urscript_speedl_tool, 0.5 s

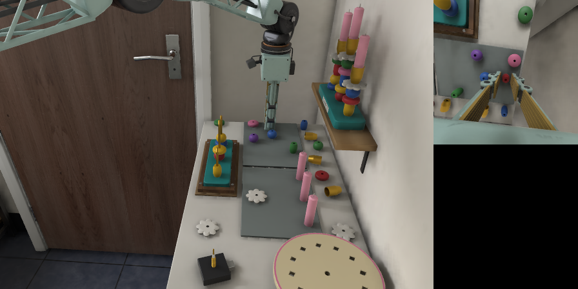R 174 562 1017, 0 100 0, 8 0 100, 32. Base. Camera 599, 0 54 84, 100 1 0

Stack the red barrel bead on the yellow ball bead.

speedl(in_tool([0.000, 0.000, 0.001, 0.00, 0.00, 0.00]), a=5)
rq_move(234)
set_base([0.000, 0.000, 0.000])
